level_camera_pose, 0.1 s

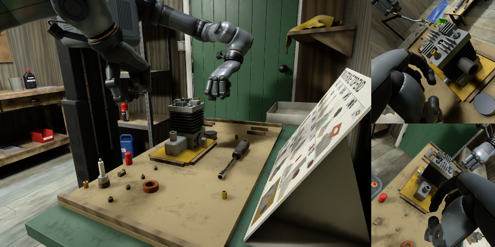R -131 85 511, 0 100 0, 49 0 87, 0, tips 17 34 107, 25 58 109, 6 44 75, -13 40 67. L 109 135 770, 0 100 0, 69 0 72, 8, tips 17 -29 108, 26 -64 109, 6 -44 75, -13 -40 67. Base. Camera 301, -1 26 96, 100 5 0
R467521378500600500549500587000t500500500i500500500m500500500r500500500 L527534443500600500569500572008t500500500i500500500m500500500r500500500 B500500500

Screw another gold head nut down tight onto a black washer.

Ri500500499m500501500r500500499 L535546445500600500556500583008m500500499
